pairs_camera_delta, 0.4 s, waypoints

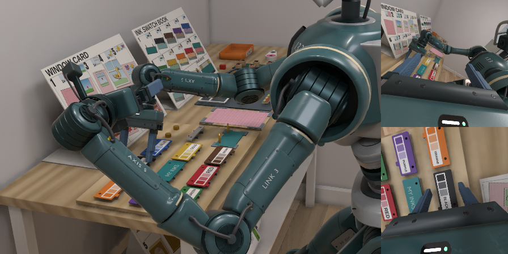R -140 75 1444, -13 99 -5, -93 -10 35, 65. L -116 -63 1082, 31 -30 90, 89 -24 -39, 110. Base. Camera 652, -5 -93 -37

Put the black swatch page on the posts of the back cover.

R: position x=+0 y=+15 z=+8 grip=-24 | L: position x=+0 y=+0 z=+0 | base forward=+0 left=+0 turn_left=+0.0
